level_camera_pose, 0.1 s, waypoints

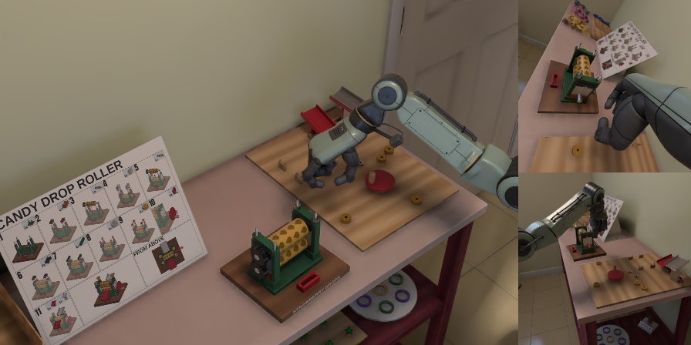R 159 1210 1346, -2 100 -1, -98 -2 -21, 10, tips 22 36 129, 23 78 131, 8 52 89, -13 48 80. Base. Camera 1358, 0 66 75, 100 0 0
R540802587498600499402498479010t500500500i500500500m500500500r500500500 B500500500

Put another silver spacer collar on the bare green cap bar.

R544808598499600499404498473010t501500500m500501499 B501500500
